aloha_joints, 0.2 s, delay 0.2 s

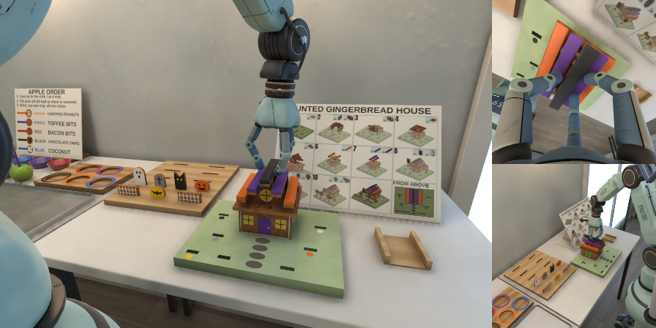R joints 26 23 105 9 47 57, 418 -195 166, -1 6 -100, 2 -100 -6, 38, tips 0 -29 146, 22 13 146, -23 13 145. Torso joints 284. Base. Camera -130 -293 373, 90 27 -34, 28 -96 -2
[0.457, 0.409, 1.838, 0.149, 0.820, 0.993, 0.26, 0.000, -0.029, 0.146, 0.022, 0.013, 0.146, -0.023, 0.013, 0.145, 0.284, 0.000, 0.000, 0.000]

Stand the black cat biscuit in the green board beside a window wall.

[0.353, 0.382, 1.777, 0.103, 0.937, 0.925, 0.40, 0.000, -0.037, 0.146, 0.032, 0.018, 0.146, -0.031, 0.018, 0.146, 0.284, 0.000, 0.000, 0.000]
